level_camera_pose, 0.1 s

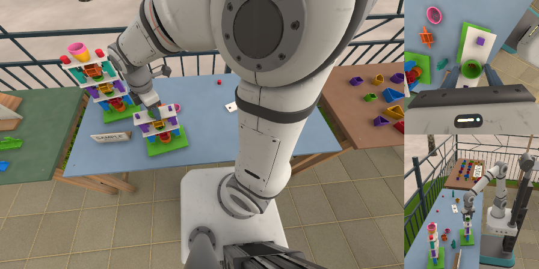R -183 456 354, 0 100 0, 61 0 -79, 58. Base. Camera 704, 0 87 49, 100 0 0
R454614339500600500561500421058 B500500500

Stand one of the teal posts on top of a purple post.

hold
